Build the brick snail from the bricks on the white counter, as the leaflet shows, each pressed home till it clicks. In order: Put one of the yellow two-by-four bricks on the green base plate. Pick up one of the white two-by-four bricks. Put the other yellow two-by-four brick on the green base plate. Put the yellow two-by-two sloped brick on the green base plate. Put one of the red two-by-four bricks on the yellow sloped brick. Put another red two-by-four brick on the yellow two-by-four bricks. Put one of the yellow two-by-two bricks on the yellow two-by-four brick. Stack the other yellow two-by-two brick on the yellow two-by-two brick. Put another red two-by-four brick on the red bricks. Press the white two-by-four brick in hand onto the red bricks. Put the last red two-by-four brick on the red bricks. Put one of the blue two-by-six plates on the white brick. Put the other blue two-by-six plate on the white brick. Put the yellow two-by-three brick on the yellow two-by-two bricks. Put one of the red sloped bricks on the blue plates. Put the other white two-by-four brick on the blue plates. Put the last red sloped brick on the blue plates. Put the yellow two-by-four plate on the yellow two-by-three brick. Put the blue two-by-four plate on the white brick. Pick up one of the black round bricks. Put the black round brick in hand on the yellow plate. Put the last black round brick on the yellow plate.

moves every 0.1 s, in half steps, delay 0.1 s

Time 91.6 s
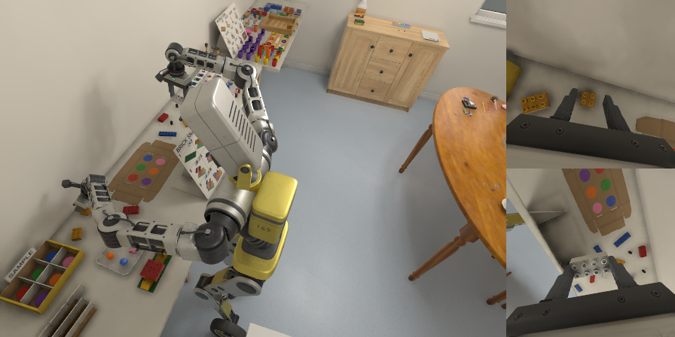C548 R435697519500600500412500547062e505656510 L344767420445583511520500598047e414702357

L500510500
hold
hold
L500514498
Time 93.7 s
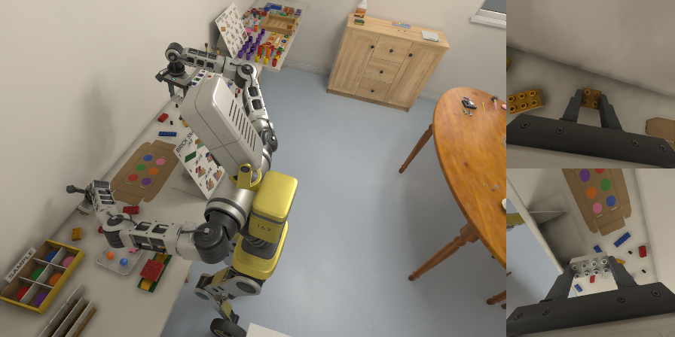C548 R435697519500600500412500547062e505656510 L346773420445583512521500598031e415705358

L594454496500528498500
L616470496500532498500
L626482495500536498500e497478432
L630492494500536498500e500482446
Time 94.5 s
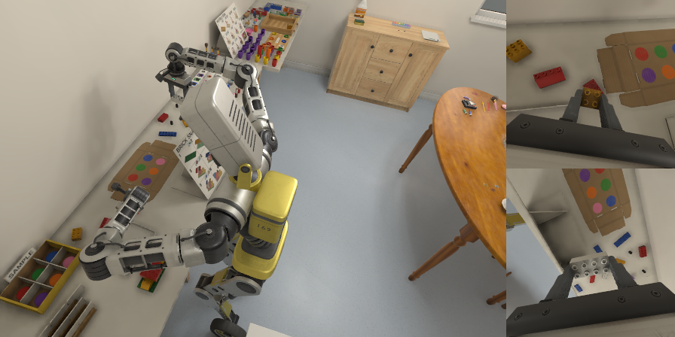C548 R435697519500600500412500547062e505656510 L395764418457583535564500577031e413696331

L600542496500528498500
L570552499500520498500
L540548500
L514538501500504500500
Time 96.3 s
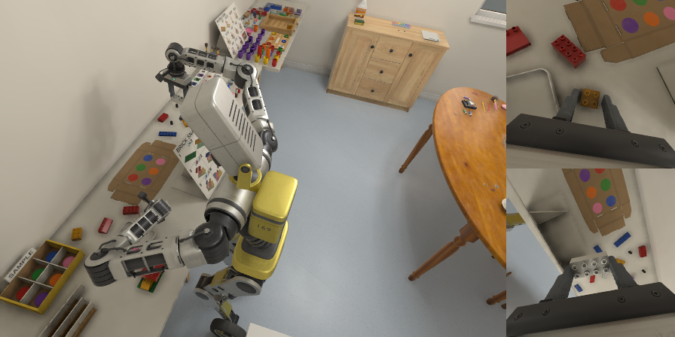C548 R435697519500600500412500547062e505656510 L415775417467585540577500564043e414703330

L505484493458500466500
L506482495458500464505
L504486498462500468500
L502494500471500475500
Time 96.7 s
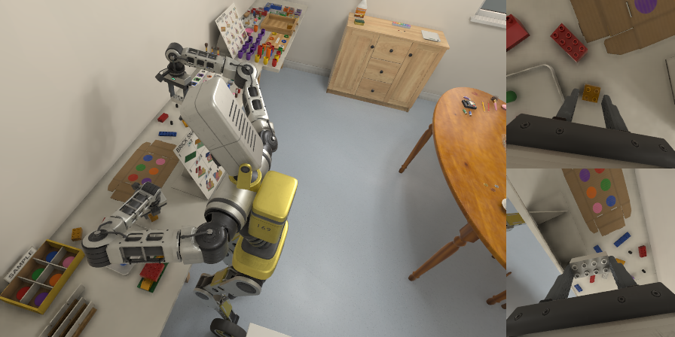C548 R435697519500600500412500547062e505656510 L416771416487598515577500563044e412694340

L500500504482500484500
L500504504491500493500
L500508500
L500508500
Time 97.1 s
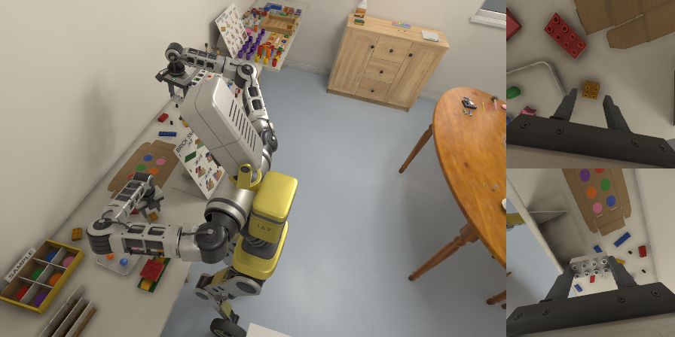C548 R435697519500600500412500547062e505656510 L416771416500600500577500563048e412693348

L498504500500500500500
hold
hold
hold
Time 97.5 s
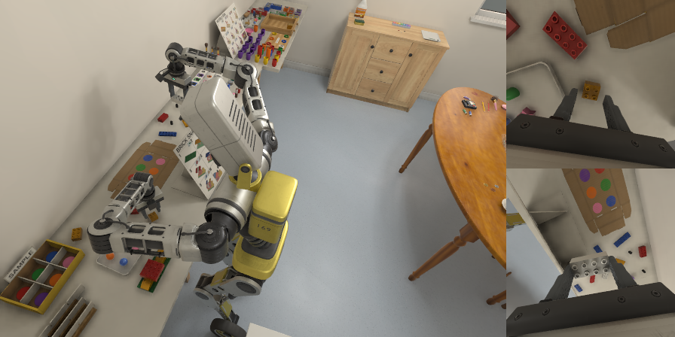C548 R435697519500600500412500547062e505656510 L416772416500600500578500563048e412694348

L500514500
L500526500
L500528500
L500522500
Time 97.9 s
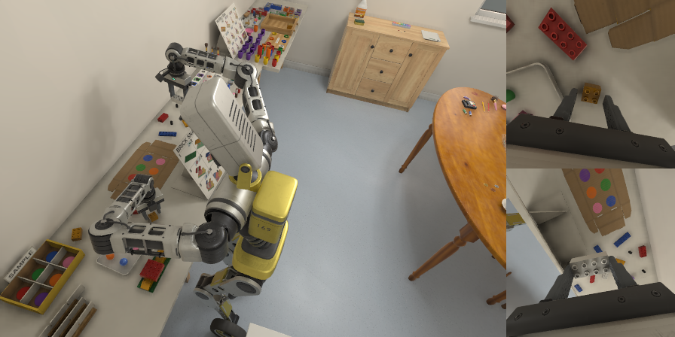C548 R435697519500600500412500547062e505656510 L416775416500600500578500563048e412696348

L500516500
L500512500
hold
hold
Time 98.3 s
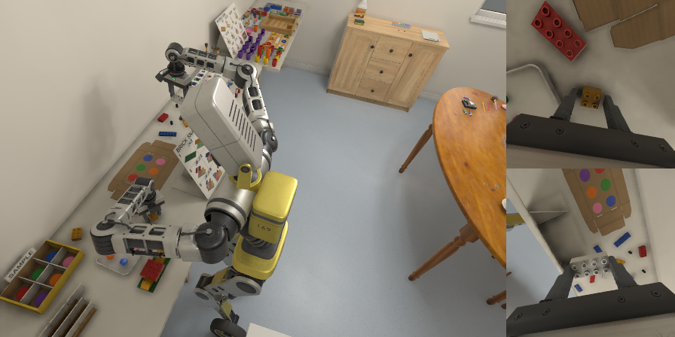C548 R435697519500600500412500547062e505656510 L416778416500600500578500563048e412698349

L500500500500500500460
L500500500500500500460
L500500500500500500460
hold
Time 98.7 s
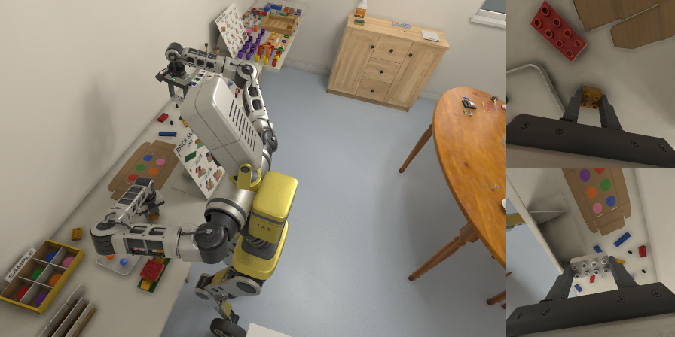C548 R435697519500600500412500547062e505656510 L416779416500600500578500563030e412698349

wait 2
L502482500500498500500
L502462496500496500500
L506440483500486500500
L516428464500476500500e494452460
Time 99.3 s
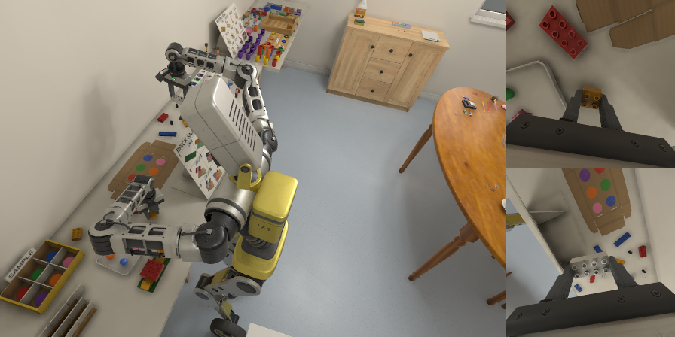C548 R435697519500600500412500547062e505656510 L416773416500600500576500565030e412696348

Re500500500 L531434434500466498500e497454434
L543452409498460498500
L547470395498458500500
L553488388498458498500
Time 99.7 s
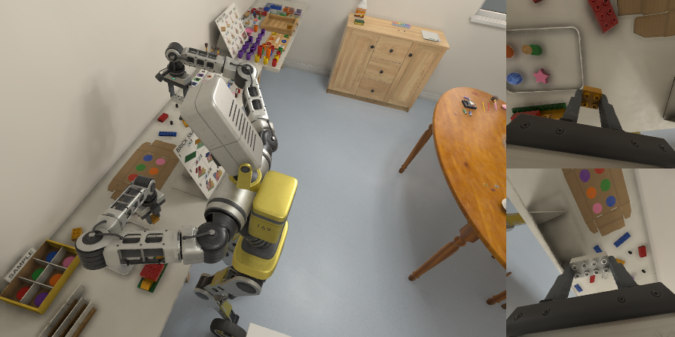C548 R435697519500600500412500547062e505656510 L424760400500600500556500583030e412687334

L551500392500460498500
L546508403500464498500
L535516428498476498500
L522520456498488500500
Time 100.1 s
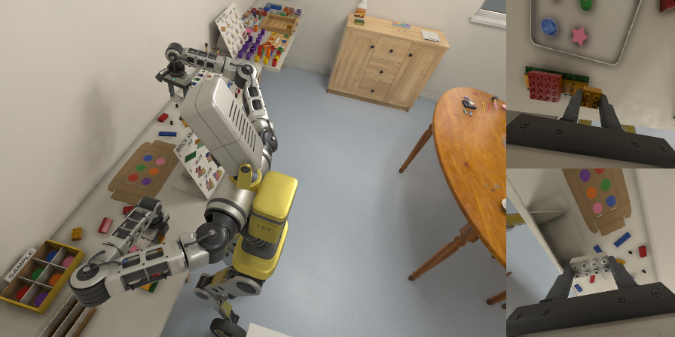C548 R435697519500600500412500547062e505656510 L434760379500600501531499595030e418687312

L510518479
L503514492
L500508498
hold
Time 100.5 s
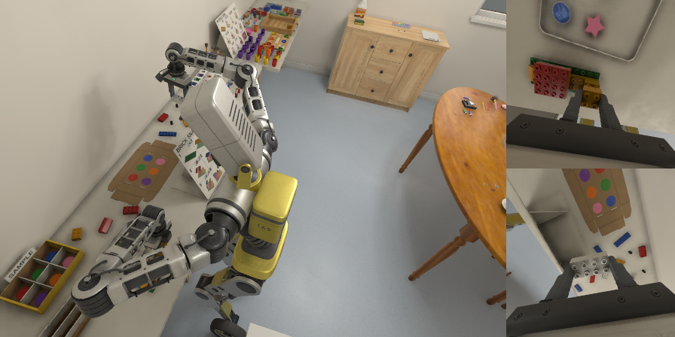C548 R435697519500600500412500547062e505656510 L436764374500600500529500596030e420689307

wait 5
L500508502
L500514502
L500514500
L500510500
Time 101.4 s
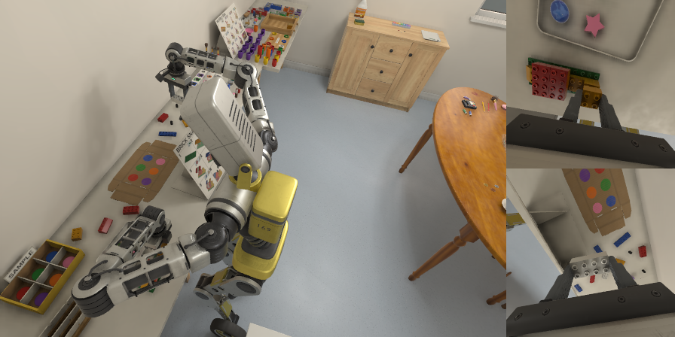C548 R435697519500600500412500547062e505656510 L436765375500600500529500596030e420690307

L500508500
L500508500
L500514498
L500518496500500498500
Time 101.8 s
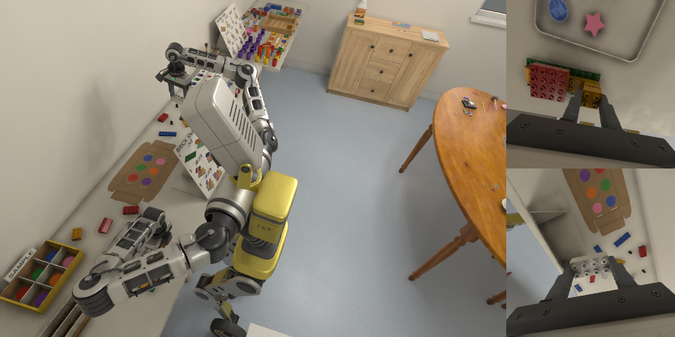C548 R435697519500600500412500547062e505656510 L436767375500600500529500596030e420691307

L500518496
hold
L500510498
L500504498
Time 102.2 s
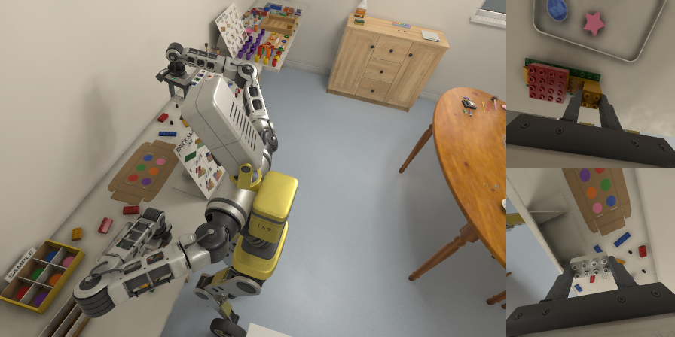C548 R435697519500600500412500547062e505656510 L436767375500600500529500596030e420691307

L500502500
hold
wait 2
L500502498500500500512
hold
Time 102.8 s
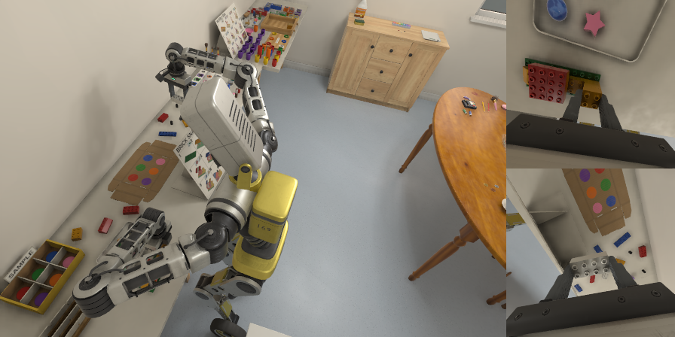C548 R435697519500600500412500547062e505656510 L435767375500600500529500596030e420691307

hold
hold
L500496502
L500484502
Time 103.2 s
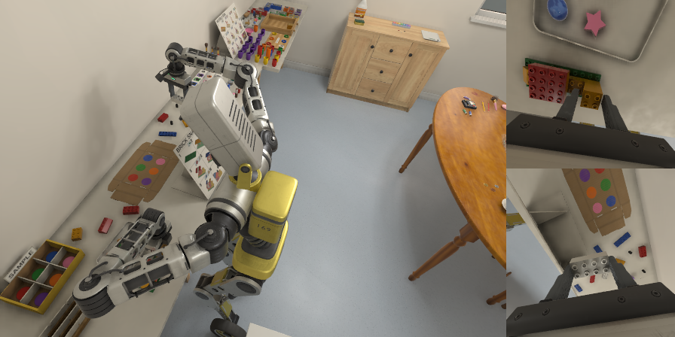C548 R435697519500600500412500547062e505656510 L436768374501600500529500596042e420691307

Re498500500 L498468502500496500500e498478502
L489456513498486500500
L477450527498474500537
L464458540500458500500
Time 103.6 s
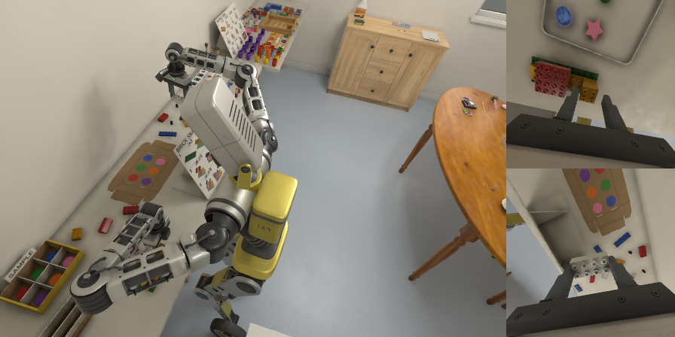C548 R435697519500600500412500547062e505656510 L434760377500600500522500598042e419688308

L455470549500444500500
L450482558500436500500
L448488560500434500500
L446492562500434500500e482494558
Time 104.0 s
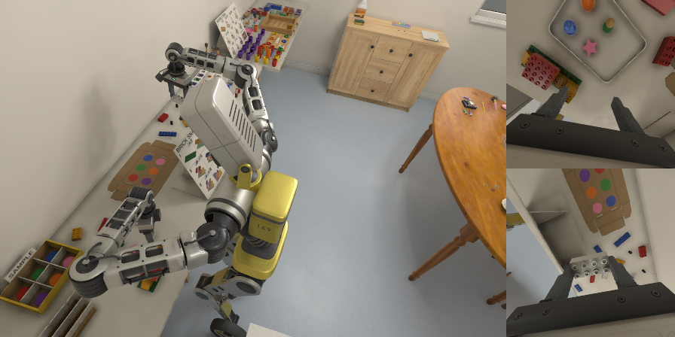C548 R435697519500600500412500547062e505656510 L424754388501600500479501598079e416685316

L444496562500434502500e486494558
L446500562500434502500e488498556
L446502560500434500500
L446502562502434502500
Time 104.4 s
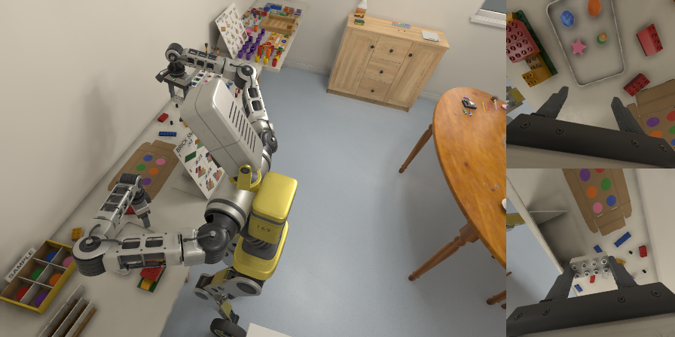C548 R435697519500600500412500547062e505657510 L412753401501600500435501576079e413685329

L446510560500434502500
L446516560500434502500
L448522560500434502500
L451530555500434500500e505520566
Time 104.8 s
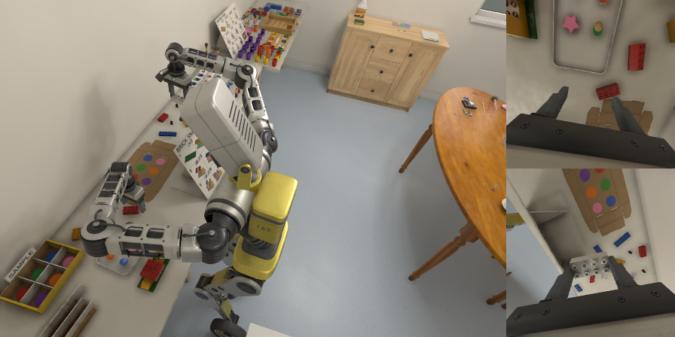C548 R435697519500600500412500547062e505656510 L400756414501600500406501535079e411687343

L457540549500438500500e508522561
L468550536500450502500
L478556524500462502500
L487548511500478502500
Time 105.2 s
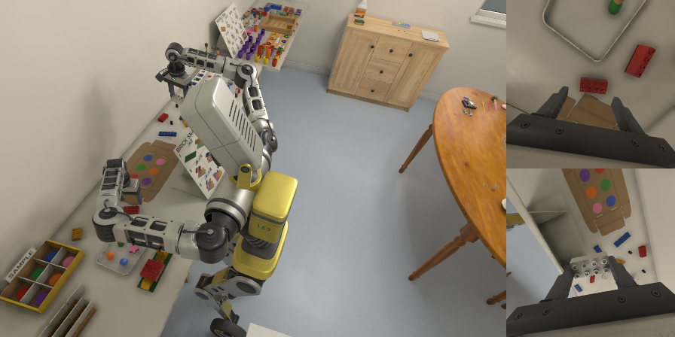C548 R435697519500600500412500547062e505656510 L392764424501600499400501493079e413692356

L494534505502492502500
L498520500
L500512500
hold
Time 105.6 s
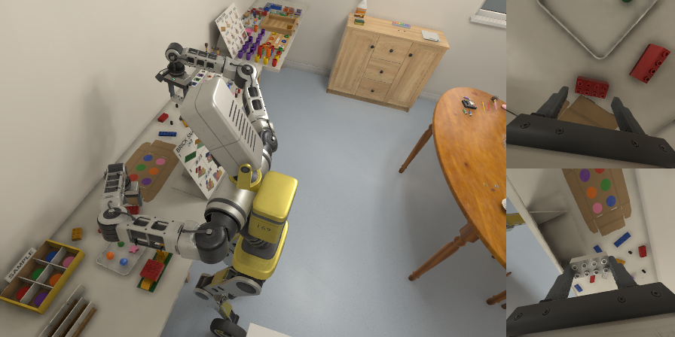C548 R435697519500600500412500547062e505656510 L391771425500600500401500487079e414697359

hold
hold
L498514500500498500500
L498528500
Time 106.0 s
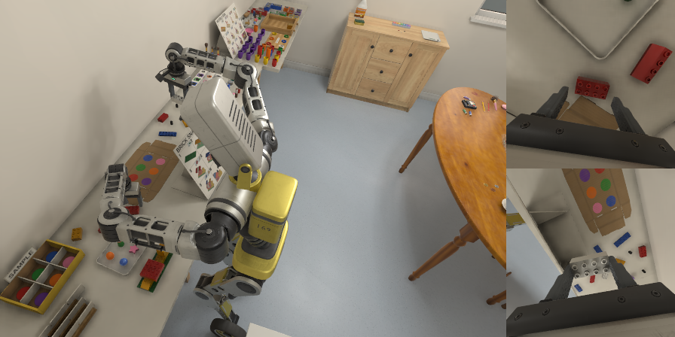C548 R435697519500600500412500547062e505656510 L391772425500600501401500487079e414697359

L500530500
L500522500
L500516498
L500510500
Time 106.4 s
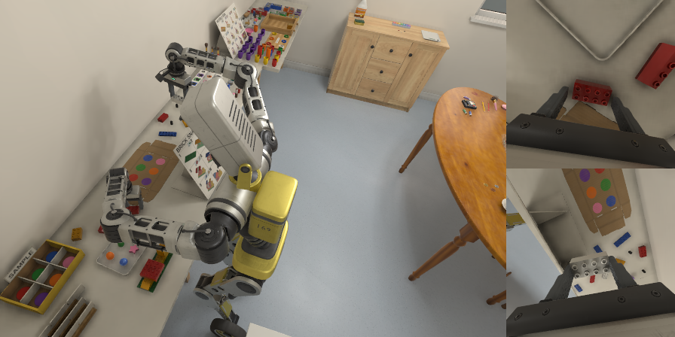C548 R435697519500600500412500547062e505656510 L391777425500600500401500486079e415701360

hold
L500502500
L500500500500500500460
L500500500500500500460
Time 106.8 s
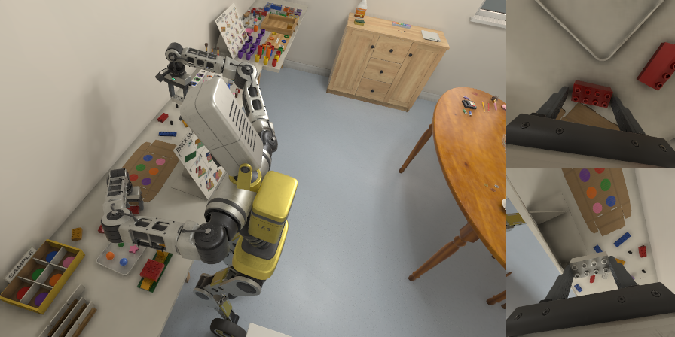C548 R435697519500600500412500547062e505656510 L391778425500600500401500486079e415701360

L500500500500500500460
L500500500500500500490
L500500500500500500490
L500500500500500500490
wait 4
L500484500
L504466496
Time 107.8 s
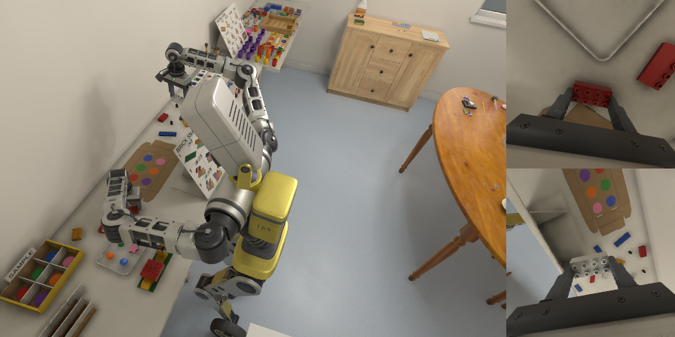C548 R435697519500600500412500547062e505656510 L391778425500600500401500486062e415702360

L510446479500504500500e487460467
L520436456498508500500
L533442430498514500500
L545456409500516498500
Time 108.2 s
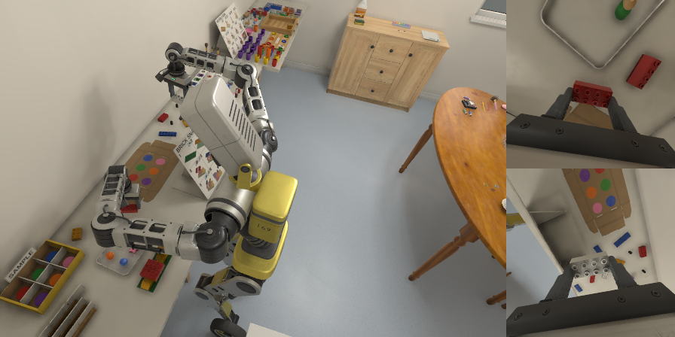C548 R435697519500600500412500547062e505656510 L394766419499600500400499490062e412694353

L550468396500518498500
L551478394500518498500e509476391
L553488392498518498500e517482394
L553492392498518498500e529488394
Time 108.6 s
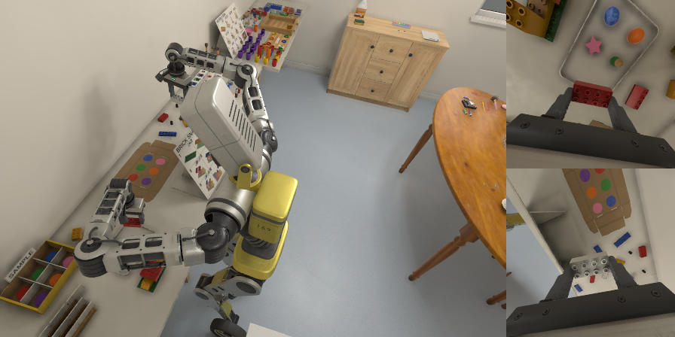C548 R435697519500600500412500547062e505656510 L405760397500600501400500503062e412688330

L555496392500518498500e539492391
L555500392500518498500
L553502392498520498500
L551502392498518500500
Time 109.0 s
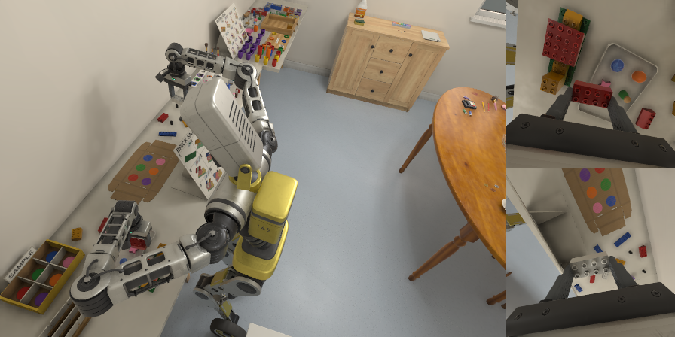C548 R435697519500600500412500547062e505656510 L416759373500600501401500517062e420686306

L550506398500516500500
L545508411500512498500
L533514434498508498500
L520518460
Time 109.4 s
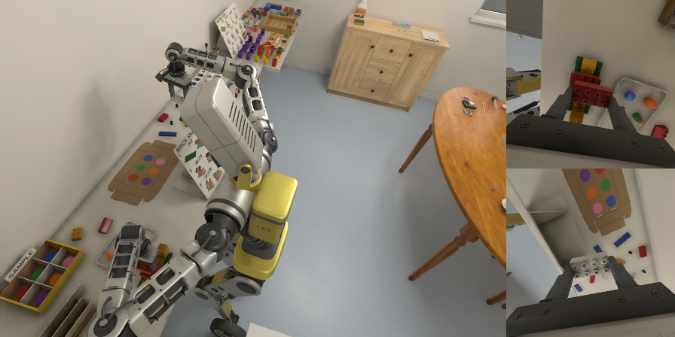C548 R435697519500600500412500547062e505656510 L426760353500600501404500527062e437688285

L510518481
L503512494
L500506500
hold
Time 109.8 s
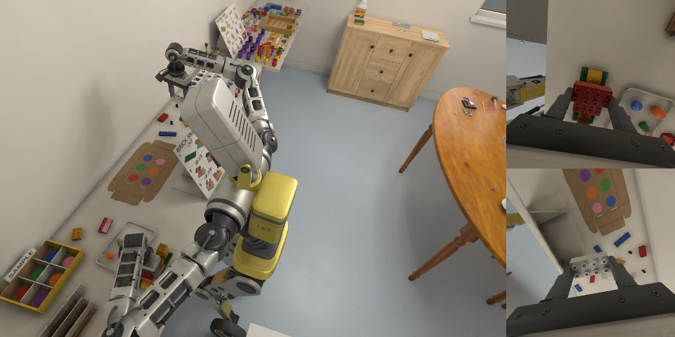C548 R435697519500600500412500547062e505656510 L428764349500600500404500528062e443689281

hold
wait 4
L498506500
L496514500
L496516500
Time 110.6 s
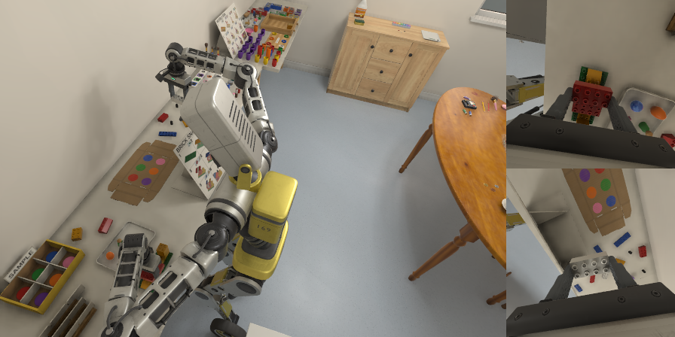C548 R435697519500600500412500547062e505656510 L428765349500600500404500528062e442689281

L498512500
L500506500
L500504500
hold
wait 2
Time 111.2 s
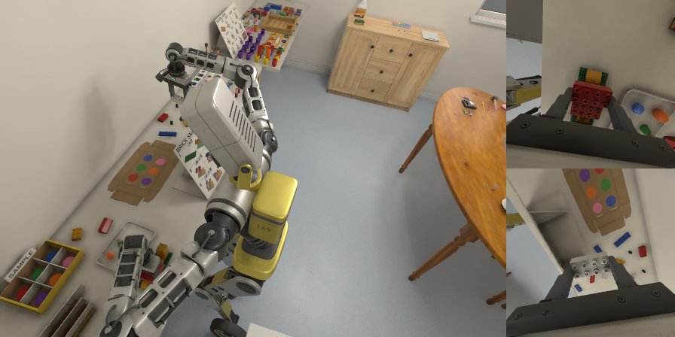C548 R435697519500600500412500547062e505656510 L428766349500600500404500528062e441690282

L500512500
L500518498
L500518498
hold
L500508498
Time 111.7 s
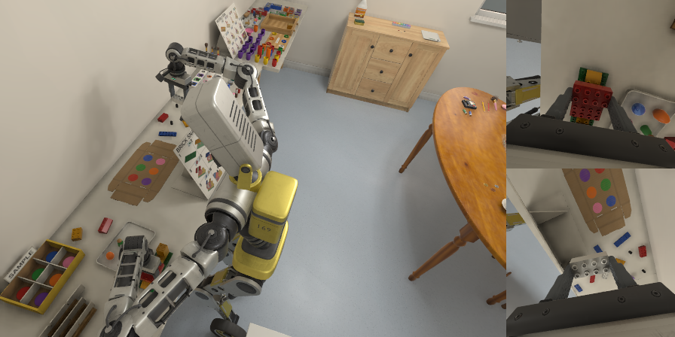C548 R435697519500600500412500547062e505656510 L428767349500600500404500528062e441690282

L500502500e496492500
hold
hold
hold
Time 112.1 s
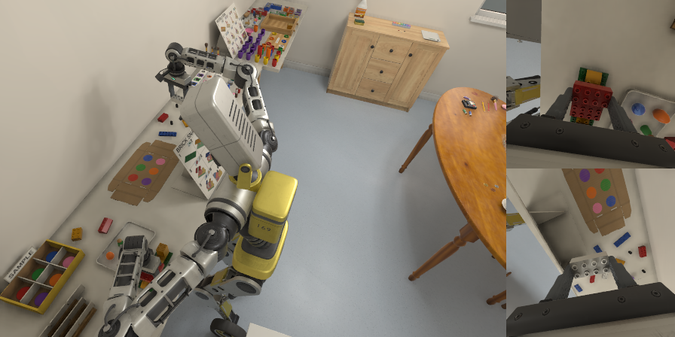C548 R435697519500600500412500547062e505656510 L428767349500600500404500528062e441689282

hold
L500500500
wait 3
L500500500500500500512
hold
hold
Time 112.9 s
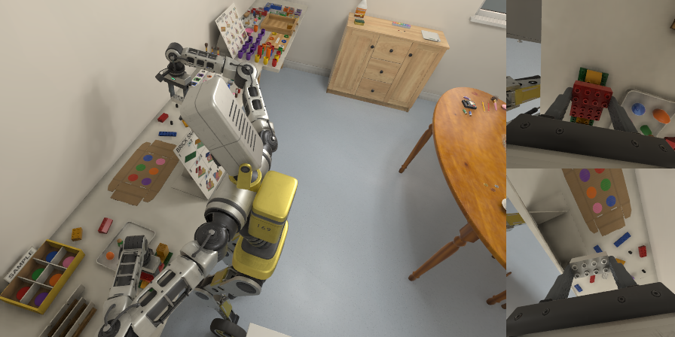C548 R435697519500600500412500547062e505656510 L428767349500600500404500528075e441689282

hold
hold
L500486500
L500470500
L503452510
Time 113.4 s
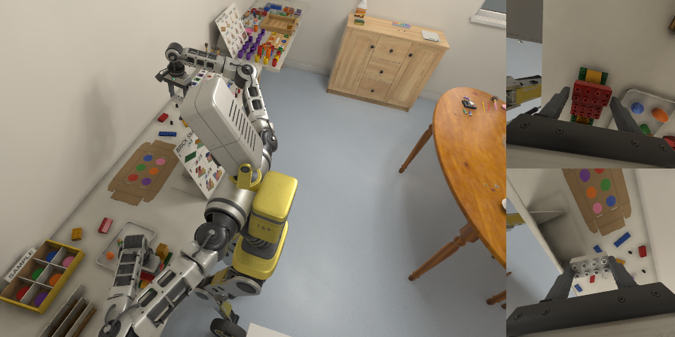C548 R435697519500600500412500547062e505656510 L428765349500600500404500528074e441689282

L508440523
L515450545
L523472566
L523492562
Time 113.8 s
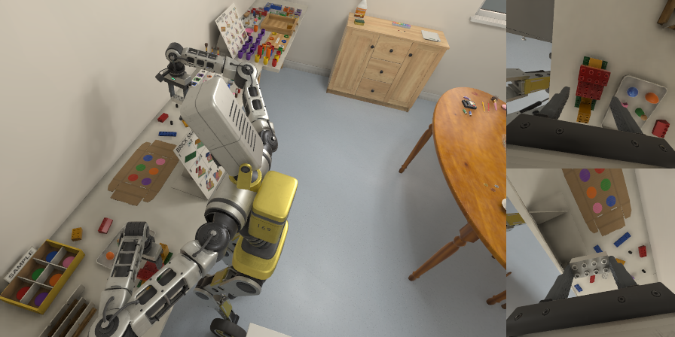C548 R435697519500600500412500547062e505656510 L430754356500600500404500528074e438686284

L517506545
L510508523e477494529
L503504510
hold
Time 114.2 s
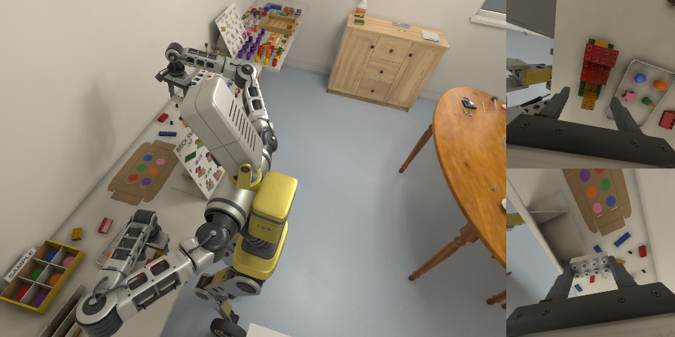C548 R435697519500600500412500547062e505656510 L433755365500600500404500528074e428685294

hold
hold
R500492500e500492500 L500492498e502494498
R500476500e500476500 L500476500e502478498
R500460500e500462500 L500462500e500462500
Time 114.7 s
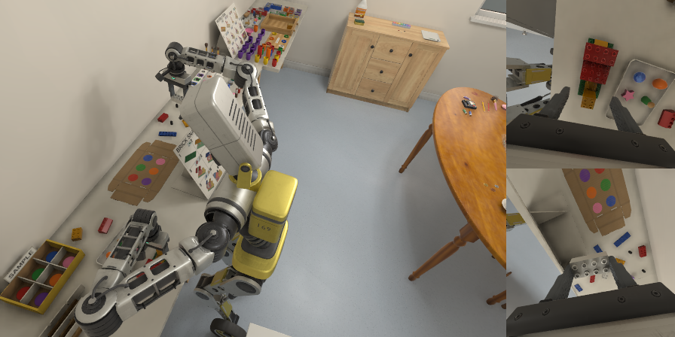C548 R435696519500600500412500547062e505655510 L433754365500600500404500528074e428684294

R500452500e500456498 L500454500e500456500
R500454500e498458498 L500452500e502458498
R500460500e500460500 L500458500e500460500
R500474500e500466502 L500474500e498466502
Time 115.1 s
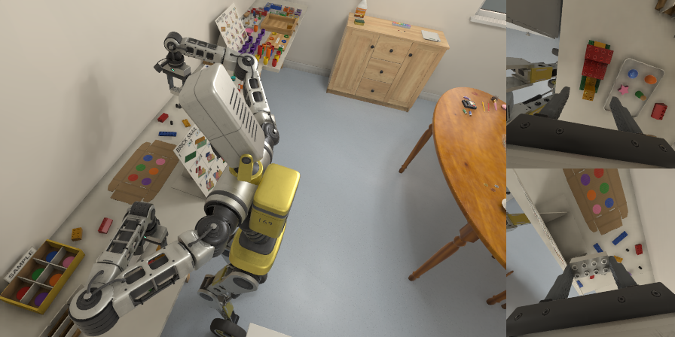C548 R435686519500600500412500547062e505646510 L433743365500600500404500528074e428676294

hold
hold
hold
hold
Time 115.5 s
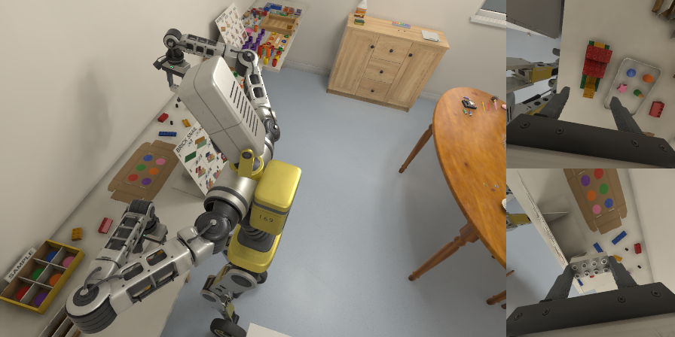C548 R435684519500600500412500547062e505642510 L433742365500600500404500528074e428672294

hold
B500500501
B500500505
B499500512
B499500519
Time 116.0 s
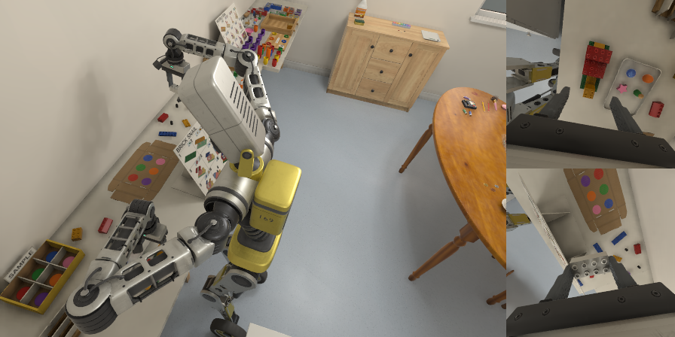C548 R434684518500600500411500546062e505642510 L433741364500600500404500528074e429672294

B498500526
R498500498 B498500533
B498500540
L500500498 B498500546
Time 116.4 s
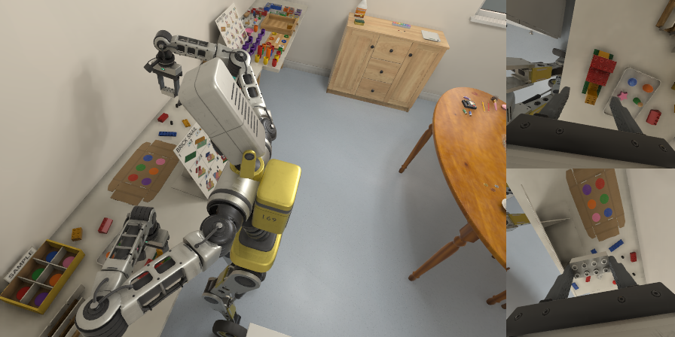C548 R425684511500600500408500540062e496642509 L436741358500600500402500520074e437672287

B497500551
B496500557
R500498500 B496500562
R498498498 B496499567
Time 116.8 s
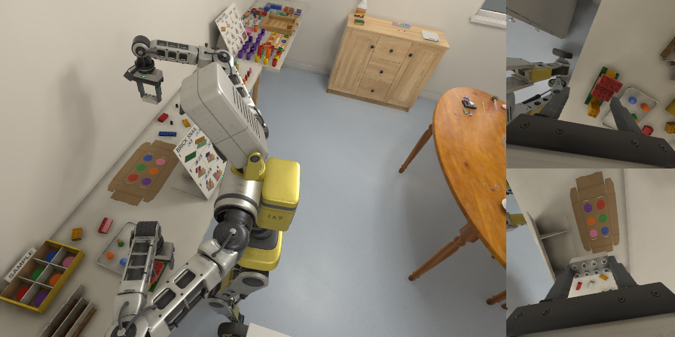C548 R409684495500600500403500525062e479642503 L443741345500600500400500505074e455672276

B496499571
B496500574
L502500499 B495500577
B495500580
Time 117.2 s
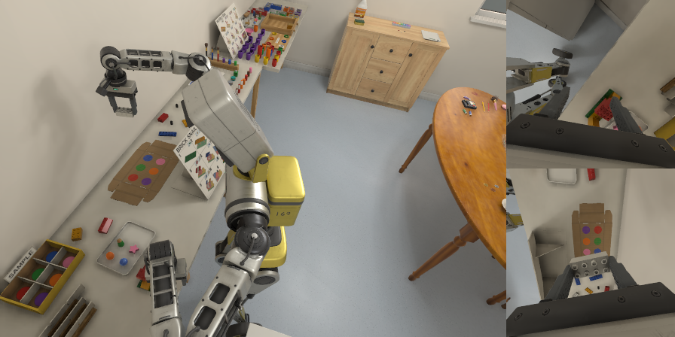C548 R390684469500600500400500504062e457642492 L456741330500600500401500484074e482672265

B495500582
B495499583
B495499584
R500500500 B495500584
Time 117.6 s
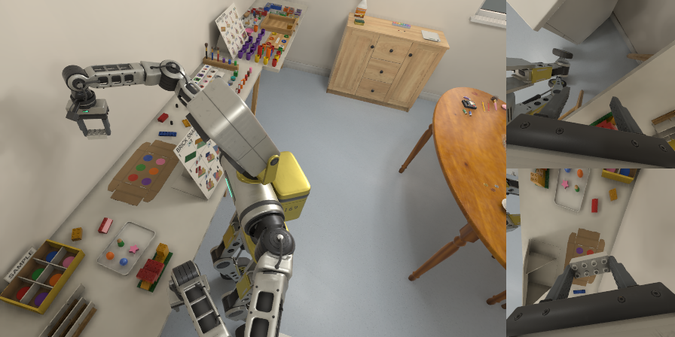C548 R377684435500600500402500479062e436642474 L474742316500600500408500460074e516672259

B495500583
B495500582
B496499581
B496499579
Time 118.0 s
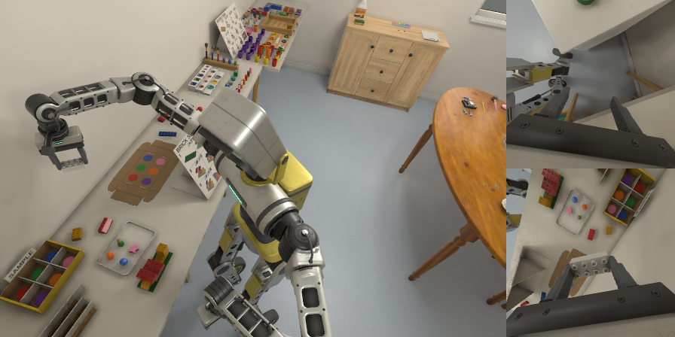C548 R372684398500600500411500455062e420642450 L496742307500600500421500438074e551672263

B496500576
B495500572
B496500568
R499500503 B496500564
